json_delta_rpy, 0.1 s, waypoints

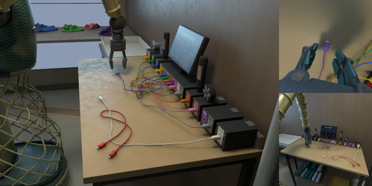R 634 -67 62, -1 -1 -100, 100 8 -1, 57. Base. Camera 564 -1401 523, 13 89 -43, 99 -13 2

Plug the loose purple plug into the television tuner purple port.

{"arm": {"position": {"x": -1.0, "y": -0.9, "z": -27.3}, "rotation": {"roll": -6.8, "pitch": -0.6, "yaw": 2.7}, "grip": 0.28}, "base": {"forward": 0.1, "left": 0.0, "turn_left": 0.0}}
